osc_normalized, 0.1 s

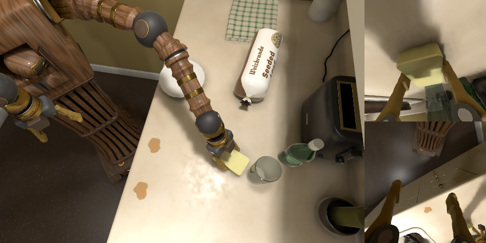R 364 21 205, 0 0 -100, 0 100 0, 100. L 691 430 27, 43 16 -89, -35 94 0, 68. Camera 767 251 730, -37 15 -92, 53 84 -8

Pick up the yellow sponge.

[0.000, 0.000, 0.000, 0.000, 0.000, 0.000, -1.00, 0.000, 0.000, 0.000, 0.000, 0.000, 0.000, 0.07]
